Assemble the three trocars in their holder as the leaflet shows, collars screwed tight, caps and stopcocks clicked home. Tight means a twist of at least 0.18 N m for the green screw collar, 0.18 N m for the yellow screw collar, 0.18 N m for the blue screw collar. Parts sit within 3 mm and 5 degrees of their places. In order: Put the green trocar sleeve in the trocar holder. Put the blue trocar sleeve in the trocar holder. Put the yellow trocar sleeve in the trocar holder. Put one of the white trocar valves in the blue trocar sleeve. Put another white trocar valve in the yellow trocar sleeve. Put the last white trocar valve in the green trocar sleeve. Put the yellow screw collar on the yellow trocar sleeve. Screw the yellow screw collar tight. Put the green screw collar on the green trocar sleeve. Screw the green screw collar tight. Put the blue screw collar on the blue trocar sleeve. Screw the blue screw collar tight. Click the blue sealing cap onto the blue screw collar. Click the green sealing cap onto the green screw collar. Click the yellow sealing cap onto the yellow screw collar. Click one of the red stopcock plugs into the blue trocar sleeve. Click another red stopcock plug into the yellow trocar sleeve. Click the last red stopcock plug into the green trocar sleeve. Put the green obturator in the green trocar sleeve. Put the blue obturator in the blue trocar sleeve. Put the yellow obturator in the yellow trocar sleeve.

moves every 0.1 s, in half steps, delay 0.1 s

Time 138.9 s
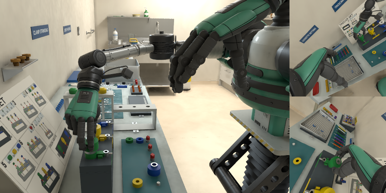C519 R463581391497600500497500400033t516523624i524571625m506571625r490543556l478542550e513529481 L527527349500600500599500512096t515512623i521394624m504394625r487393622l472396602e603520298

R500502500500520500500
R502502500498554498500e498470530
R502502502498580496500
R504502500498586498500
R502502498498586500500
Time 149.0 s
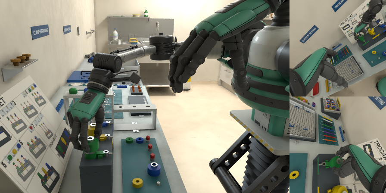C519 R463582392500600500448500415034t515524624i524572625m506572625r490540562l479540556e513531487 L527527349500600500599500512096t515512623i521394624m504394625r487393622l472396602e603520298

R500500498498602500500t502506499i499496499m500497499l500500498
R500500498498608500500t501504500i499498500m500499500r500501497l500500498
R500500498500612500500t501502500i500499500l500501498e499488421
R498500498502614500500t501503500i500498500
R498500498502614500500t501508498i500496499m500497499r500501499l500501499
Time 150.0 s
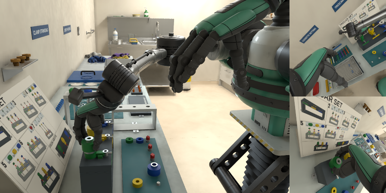C519 R463582391498600499430499571035t514522624i524572625m506572625r490542557l478542552e519528452 L527527349500600500599500512096t515512623i521394624m504394625r487393622l472396602e603520298

Rt503519495i499489498m500490497r500501499
R502500502500500500500t502517496m500491498
Rt502514497i499491498m500492498
Rt502512498i499493499m500494499
Rt501509498i499494499m500495499
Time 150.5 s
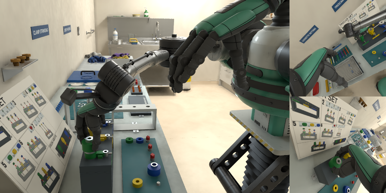C519 R463582391499600500434500575035t515522624i524572625m506572625r490543556l478542551e521529447 L527527349500600500599500512096t515512623i521394624m504394625r487393622l472396602e603520298

Rt501507499i499496499m500497499
Rt501505499i499497499m500498499
R500500500500498500500t500502500i500499500m500499500
R500500498500494500500t501500500i500501500m500501500
R500500498500482500500t500499500i500501500m500501500
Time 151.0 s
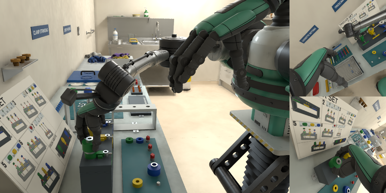C519 R463582391499600500433499574037t515521624i524573625m506572625r490543556l478542551e521529447 L527527349500600500599500512096t515512623i521394624m504394625r487393622l472396602e603520298

R500500500500464500500t500499500i500502500m500502500
R500500502500436500500t500498500i500502500m500502500
R500500502500412500500t500495500i500505500m500506500r500499501l500499501e466488601
R502500504500398500500i500504500m500505500r500497503
R502500504500394498500m500503500r500498506l501498505
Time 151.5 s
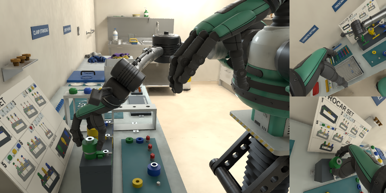C519 R463582391499600500405499532045t515517624i524577625m506577625r490542556l478541551e515528461 L527527349500600500599500512096t515512623i521394624m504394625r487393622l472396602e603520298

R500498502500394498500r500499506l501499504e489496593
R500498500500394498500r500500503l501498504
R500498500498394500500r500500502l501499503
R500500500498396500500r500500502
R498500502498400500500
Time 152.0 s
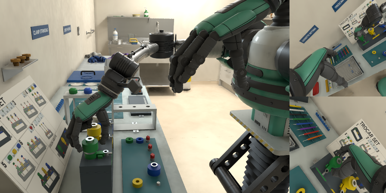C519 R464582391500600500418500443049t515515624i524579625m506579625r490540563l479539557e513528484 L527527349500600500599500512096t515512623i521394624m504394625r487393622l472396602e603520298

R498500502498406500500r500500502l500500502
R498500502498408498500r500500502
R498498500500408498500
R500500498498424500500
R500500498498458500500e500506470
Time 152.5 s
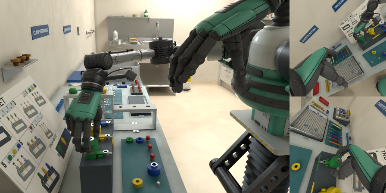C519 R463582392500600500485500401049t515515624i524579625m506579625r490540566l479538559e513535484 L527527349500600500599500512096t515512623i521394624m504394625r487393622l472396602e603520298

R500500500500486500500
hold
hold
Rt500505500i500495500m500495500
R500500500500502500500
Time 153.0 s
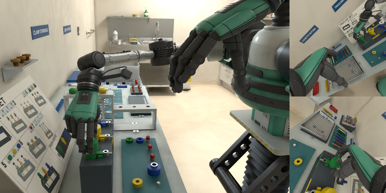C519 R463582391500600500497500400049t515515624i524579625m506579625r490540566l479538559e513535480 L527527349500600500599500512096t515512623i521394624m504394625r487393622l472396602e603520298

R500500500500504500500i500495500m500495500
R500500500500506500500t500504500i500498500
R500500502500518502500t502520495i499491498m500490497r500500498l500501499
R500500502500534502500t503534489i498484496m500483494r500500497l501500497
R500500502500558500500t503533488i498484496m500483494l501501497
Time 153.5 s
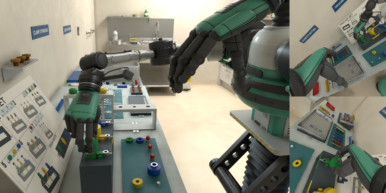C519 R463582391499600500487500401035t515523624i524572625m506573625r490540565l478539559e513535482 L527527349500600500599500512096t515512623i521394624m504394625r487393622l472396602e603520298

R500498500500578500500t503529490r500500497e498466530
R500498498500590500500t502523494i499488498m499487496r500500497l501501497
R500498498498594500500t501517496i499491499m499489497e498474500
R502500498498594500500t501512497i499494499m499492498r500500497l500500498
R500500498500602500500t500507499i499496499m500494499r500501497l500500498
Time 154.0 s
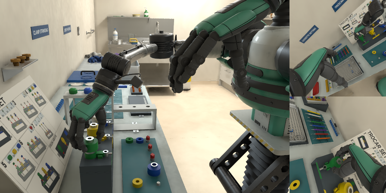C519 R463582391500600499426499433034t515523624i524572625m506573625r490540561l479540554e513529487 L527527349500600500599500512096t515512623i521394624m504394625r487393622l472396602e603520298

R498500500500614500500t500505499i500497499m500496499l500500498
R498498500500622500500t500503500i500498500l500501499e503492404
R500500500500624500500i500499500m500497499r500501500
R500498498500624500500t501505499l500501501
R500500498500620500500e536508365
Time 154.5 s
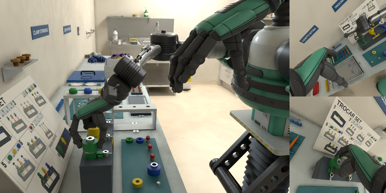C519 R463582391499600499403500526037t514521625i524571625m506573625r490541558l479541552e514527470 L527527349500600500599500512096t515512623i521394624m504394625r487393622l472396602e603520298

R502500500502590500500t501505499r500500501l500500501
R504498500502546500500t501506499
Rt501510499i499496500m500495499r499500500
R502500502t502511498i499495499m500494498r499501498l500501499
Rm500493498l500501498
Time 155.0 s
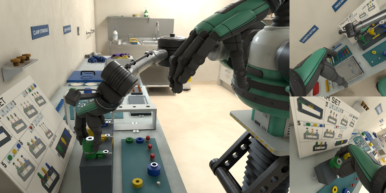C519 R463582391498600500429499570036t515522624i524572626m506573625r490542559l478541553e520529450 L527527349500600500599500512096t515512623i521394624m504394625r487393622l472396602e603520298

Rt501509498m500494499r500501498
Rt501506499i500498499m500496499
R500500500500498498500t500502500i500499500m500499500r500500501l500500501
R500498500500494500500t500499500i500501500m500501500
R500498500500480500500t500499500i500501500m500502500
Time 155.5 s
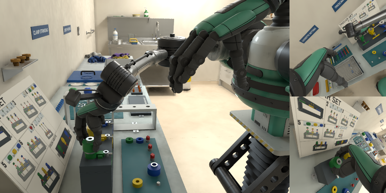C519 R463582391499600500428500570037t515521624i524572625m506573626r490542557l478542552e520529450 L527527349500600500599500512096t515512623i521394624m504394625r487393622l472396602e603520298

R500498500500462500500t500498500i500502500m500502500
R500500502500434500500t500498500i500503500m500503500
R500500502500410500500t500495500i500506500m500505500r500499501l500499501e470490597
R502500504500398498500m500503500r500498504
R502498504500394498500r500499505l501498503
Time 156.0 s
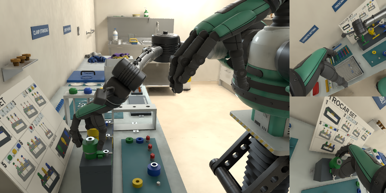C519 R463582391499600500403499524046t515517624i524577625m506578626r490542559l478541553e515528464 L527527349500600500599500512096t515512623i521394624m504394625r487393622l472396602e603520298

R502498502500394500500r500499504l501499503e493500596
R500500500500394500500r500500504
R500500500498396500500r500500502l500500502
R500500500498400498500r500500502
R498498502498404500500l500500502e503518525
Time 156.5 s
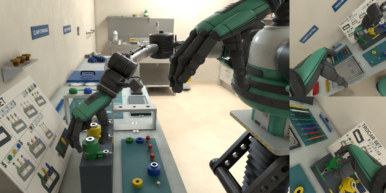C519 R463582391500600500422500438049t515515624i524579625m506579626r490541565l478540557e513528485 L527527349500600500599500512096t515512623i521394624m504394625r487393622l472396602e603520298

R498498502498406500500
R498500502498406500500l501500501
R498500500500406498500
R500500500500424500500l501499501
R502500498498458500500
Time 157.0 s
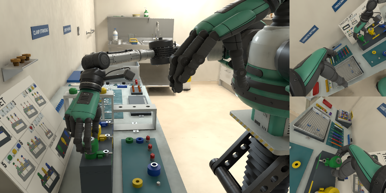C519 R463582392500600500492500400049t515515624i524579625m506579626r490540566l479540559e513535483 L527527349500600500599500512096t515512623i521394624m504394625r487393622l472396602e603520298

hold
hold
hold
hold
Rt500503500i500497500m500497500
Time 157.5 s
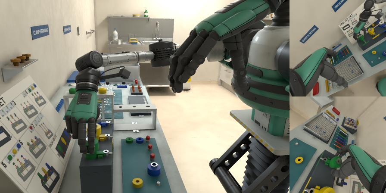C519 R463582392500600500503500400049t515515624i524579625m506579626r490540566l479539559e513536479 L527527349500600500599500512096t515512623i521394624m504394625r487393622l472396602e603520298

R498500500502502500500t500505500i500495500m500494500
R500498500500504500500t500505500
R500498500500506500500t500505500i500495500m500496500
R502500500500518500500t501512498i499494499m500494498r500500499l500500499
R500500500500534500500t502527492i499488497m500487495r500500497l500500498
R500500502500560502500t503535488i498484496m500483494l501500497e499476546
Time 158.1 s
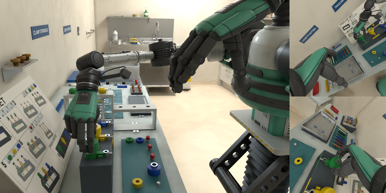C519 R463582391500600500496500400037t515521624i524573625m506573626r490540566l479539559e513536480 L527527349500600500599500512096t515512623i521394624m504394625r487393622l472396602e603520298

R500500500500580502500t503528491i498487497m500486495r500500497
R502498500500590500500t503525493m499486496r500500497l501501497e500470530
R502500498498592500500t502519495i499490498m499489497
R500500498498596500500t501512497i500494499m500492498r500500497l500500498
R500500498500602500500t501508499i500496500m500494499r500501497l500500498
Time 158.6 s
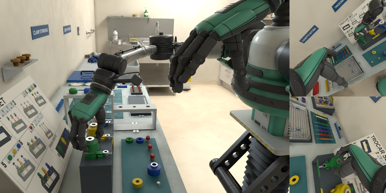C519 R463582391500600500436500423034t515523624i524572625m506572625r490540561l479540555e513530488 L527527349500600500599500512096t515512623i521394624m504394625r487393622l472396602e603520298

R500500498500606500500t501506499i499497500m500495499l500500498
R500500498500608500500t501505499i499498500m500496499r500501498l500501498e501490422
R500500498500608500500t501504499i499499500m500497499r500501499l500501499
R498500498500608500500t501503500i500499500r500501500l500501501
R500500498500608500500t501507499i500498500m500496499r500501501
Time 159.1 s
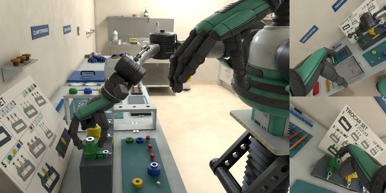C519 R463582391499600499400499503037t515521624i524572625m506572625r490541558l479540552e513527473 L527527349500600500599500512096t515512623i521394624m504394625r487393622l472396602e603520298

R500500500500608498500t502511498i500496499m500495498r500501500e535506377
R502500500500590498500t502513498r500501499l500500499
R504498500502550500500t502511498m500494499r500501498l500501498
R504500500
Rt502509499
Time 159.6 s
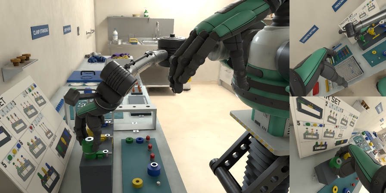C519 R463582391498600499431499572036t515522624i524572625m506572625r490543558l478541552e520529449 L527527349500600500599500512096t515512623i521394624m504394625r487393622l472396602e603520298

R502500502500500498500t502508499r499500499
Rt502507499m500495499
Rt501506499i499498500m500496499
Rt501505499m500497499r500500501l501499501
Rt500503499i500499500
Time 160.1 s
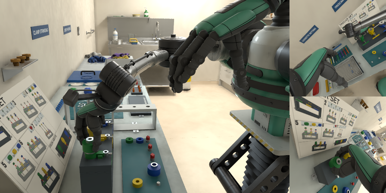C519 R463582391499600500431499572036t516521624i524572625m506572626r490543556l478542551e520529449 L527527349500600500599500512096t515512623i521394624m504394625r487393622l472396602e603520298

Rt500501500i500499500m500499500l500500501
R500500500500496500500t500499500i501500500m500500501r500500499l500501499
R500500498500484500500i500501500m500501500
R500498500500466500500t500499500i500502500m500502500l500500499
R498498502500432500500t500498500i500503500m500503499
R498500502500400500500t500495500i500505500m500506500r500500501l500500501e465488611
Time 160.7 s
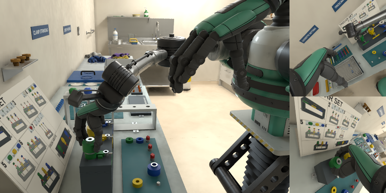C519 R463582391499600500423499564039t515519624i524573625m506574626r490543556l478542551e519529452 L527527349500600500599500512096t515512623i521394624m504394625r487393622l472396602e603520298

R500500504500380500500m500505500r500499502l501498503
R503500504500376498500m500503500r500498506l500499503
R504498502500378498500r500499504l501498505e492500602
R502500500498380498500l500500503
R500498500498388500500r500500502l500500503e501500559
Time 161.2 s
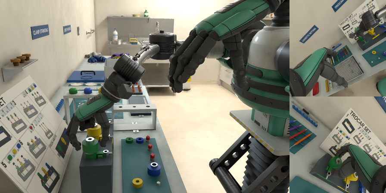C519 R463582391500600501404500472049t515515624i524578625m506579626r490541561l478540555e513528480 L527527349500600500599500512096t515512623i521394624m504394625r487393622l472396602e603520298

R498500502498398500500r500500502l500500502
R498498500498406500500r500500502
R498498500498408500500r500500502l501500501
R498498500498408500500r500500502l501500501
R498500500498424500500
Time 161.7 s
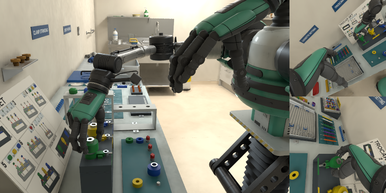C519 R463582391500600500461500408049t515515624i524578625m506579626r490541564l478540558e513532487 L527527349500600500599500512096t515512623i521394624m504394625r487393622l472396602e603520298

R500500498498456500500
Rr500499501l500499501
hold
R502500502
hold
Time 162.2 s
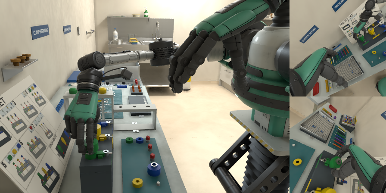C519 R463582391500600499496499400049t515515624i524578625m506579626r490540566l478539560e513535481 L527527349500600500599500512096t515512623i521394624m504394625r487393622l472396602e603520298

hold
Rt500505500i500495500m500494500
R498500500502502500500
R500500500502504500500t500505500i500495500m500494500
R500498500500506500500t500501500i499500500m500499500
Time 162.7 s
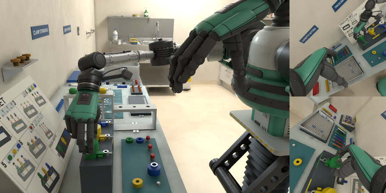C519 R463582391500600500495500400042t515518624i524575625m506575626r490540566l478539560e513535481 L527527349500600500599500512096t515512623i521394624m504394625r487393622l472396602e603520298

R500498500498518500500t500510498i499495499m500495498r500500499l501500499
R500498502500534500500t501523494i498488498m499489496r500500497l501500497e499484526
R500500502500558500500t502530491i499484496m499485494
R500498500500578500500t503527493i499486497m499486496r500500497l501500497
R502500498500590500500t503523494m500487496r500500497l501501497e500480516
